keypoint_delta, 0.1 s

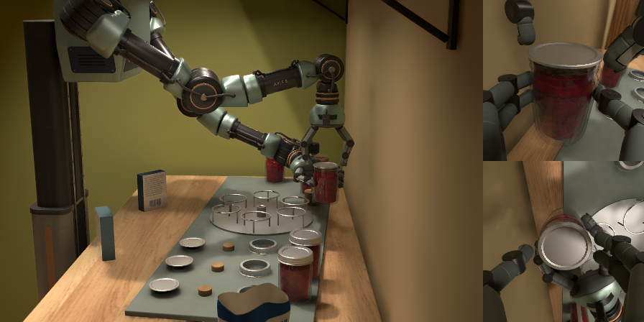R 215 375 1600, 1 100 0, -99 1 11, 69, tips 0 -44 145, 12 42 147, -12 43 147. L 213 433 1603, 34 12 -93, -94 0 -34, 61, tips 0 39 145, 12 -39 146, -12 -40 146. Base. Camera 587, 0 23 97, 100 1 0

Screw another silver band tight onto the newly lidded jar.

R489493486510500493494501508t500495500i500505500m500504500 L500500500513500505485500495t500464489i500530493m500531493 B500500500
